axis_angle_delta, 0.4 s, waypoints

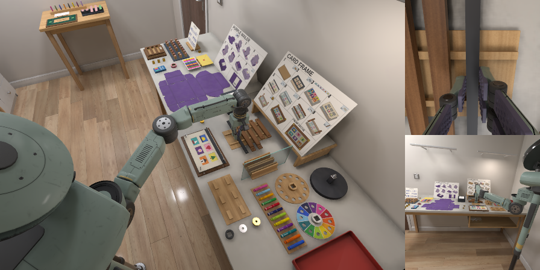R 863 -227 30, 0 0 -100, -71 71 0, 16. Base. Camera 140 -405 920, 56 30 -77, 43 -90 -4

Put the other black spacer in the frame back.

position: 0.0 0.0 0.4; rotation: -0.12 -0.58 0.81 0.1; gripper: 0.9
